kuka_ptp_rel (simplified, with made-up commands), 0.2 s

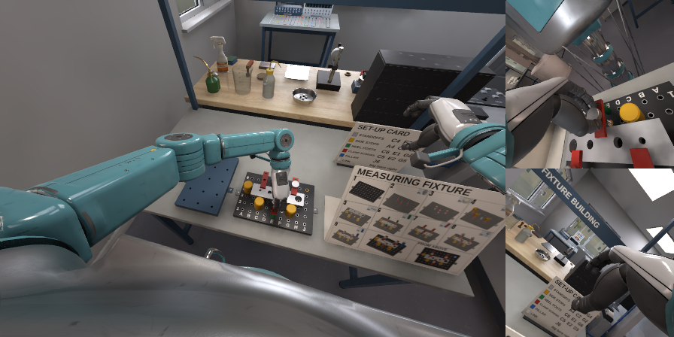R joints 42 63 -39 134 17 -69 62, 502 -269 384, 56 0 -83, 83 0 56, 65, tips 15 6 125, 24 87 125, 7 87 126. L joints 63 4 -84 54 100 -88 -109, 381 5 100, -1 0 -100, 91 41 -1, 22, tips 15 -28 124, 24 -64 125, 6 -64 125. Torso joints 472. Base. Head 14 53. Camera 97 18 660, 58 15 -80, 25 -97 0

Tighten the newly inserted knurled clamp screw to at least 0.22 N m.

R: GRIP(66.0)
L: PTP_REL {A1 1.91, A2 -9.06, A3 -4.10, A4 -10.61, A5 -4.14, A6 -9.69, A7 -21.48}
L: GRIP(7.2)
